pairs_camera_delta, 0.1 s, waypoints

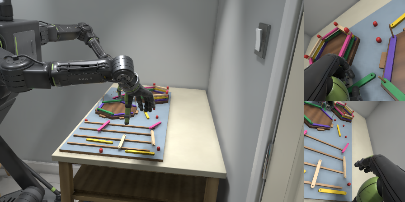R -57 48 988, -3 92 40, 44 -35 83, 96, tips 15 -12 123, 21 106 124, 4 106 125, -13 107 122, -28 104 102. L -144 -12 1594, -5 94 33, -99 0 -14, 9, tips 17 -30 106, 18 -64 108, 7 -44 74, -10 -40 66, -21 -39 59. Base. Camera 557, 5 -94 -34

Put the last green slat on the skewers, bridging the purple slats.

R: position x=+0 y=+0 z=+0 rotation rx=-0.4 ry=+0.2 rz=-0.2 thumb thumb_x=+0 thumb_y=+0 thumb_z=+0 index index_x=+0 index_y=+0 index_z=+0 ring ring_x=+0 ring_y=+0 ring_z=+0 | L: position x=+0 y=+7 z=+3 grip=+1 thumb thumb_x=+0 thumb_y=+1 thumb_z=+0 index index_x=+0 index_y=+0 index_z=-1 middle middle_x=+0 middle_y=+0 middle_z=+0 ring ring_x=+0 ring_y=+0 ring_z=-1 little little_x=+1 little_y=+0 little_z=+0 | base forward=+0 left=+0 turn_left=+0.0
